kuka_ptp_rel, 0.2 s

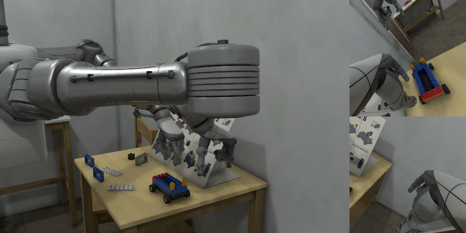R joints 65 85 -68 128 -125 63 -101, 522 -286 196, 2 9 -100, 99 -14 0, 56, tips 11 2 134, 16 100 136, 7 47 80, -11 43 71. L joints 85 46 -99 110 91 -26 -10, 576 6 113, 0 -1 -100, -6 100 -1, 25, tips 14 -22 134, 17 -79 135, 6 -47 79, -11 -44 70. Torso joints 711. Base. Camera -83 -928 566, 57 78 -25, 81 -59 0

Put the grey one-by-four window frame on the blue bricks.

R: PTP_REL {A1 0.08, A2 0.06, A3 0.04, A4 0.03, A5 0.13, A6 0.04, A7 -0.05}
R: GRIP(55.3)
L: PTP_REL {A1 -1.49, A2 6.47, A3 0.07, A4 1.95, A5 1.70, A6 -0.17, A7 -3.25}
L: GRIP(24.6)
SET_torso({t1 -0.8})
